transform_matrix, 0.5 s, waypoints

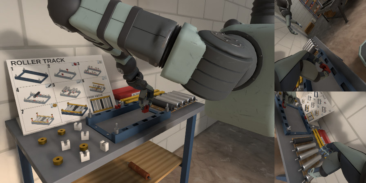R 400 -341 184, -1 1 -100, 91 42 0, 59, tips 13 4 104, 18 76 105, 3 75 105, -10 76 102. L 403 13 98, 0 0 -100, -1 100 0, 13, tips 12 -21 104, 13 -55 106, 5 -38 54, -8 -36 48. Base. Camera -71 536 375, 68 -67 -29, -70 -71 2
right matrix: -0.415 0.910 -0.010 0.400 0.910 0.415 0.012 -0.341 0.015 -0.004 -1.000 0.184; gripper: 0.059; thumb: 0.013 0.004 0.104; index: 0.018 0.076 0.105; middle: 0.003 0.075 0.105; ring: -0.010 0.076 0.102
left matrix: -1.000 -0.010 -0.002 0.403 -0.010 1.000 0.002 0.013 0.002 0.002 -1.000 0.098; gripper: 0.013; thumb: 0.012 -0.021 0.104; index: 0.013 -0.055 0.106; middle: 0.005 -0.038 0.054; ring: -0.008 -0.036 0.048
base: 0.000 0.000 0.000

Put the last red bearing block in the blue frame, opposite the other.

right matrix: -0.415 0.910 -0.009 0.400 0.910 0.416 0.010 -0.340 0.013 -0.004 -1.000 0.185; gripper: 0.060; thumb: 0.013 0.003 0.104; middle: 0.003 0.076 0.105
left matrix: -1.000 -0.010 -0.001 0.403 -0.010 1.000 -0.001 0.013 0.001 -0.001 -1.000 0.067; gripper: 0.000; thumb: 0.013 -0.024 0.104; index: 0.013 -0.051 0.105; middle: 0.005 -0.037 0.057; ring: -0.008 -0.035 0.051
